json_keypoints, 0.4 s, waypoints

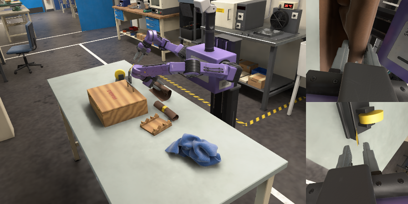R 428 -378 1038, 56 -23 -79, 73 -31 61, 26. L 419 -50 938, -72 -2 -70, -70 -2 72, 33. Base. Camera 1118 1264 1644, -38 -79 -48, -88 47 -8
{"right": {"points": [360.1, -349.6, 1133.0, 411.0, -370.5, 1023.9, 444.4, -384.8, 1051.9]}, "left": {"points": [505.0, -47.6, 1021.3, 400.4, -50.9, 956.8, 437.5, -49.8, 918.6]}, "base": [0.0, 0.0, 0.000]}

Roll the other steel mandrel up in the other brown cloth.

{"right": {"points": [359.3, -349.6, 1133.3, 410.3, -370.5, 1024.3, 443.7, -384.8, 1052.3]}, "left": {"points": [502.5, -47.6, 995.3, 393.0, -51.4, 945.4, 402.8, -51.0, 927.9]}, "base": [0.1, 0.0, 0.000]}
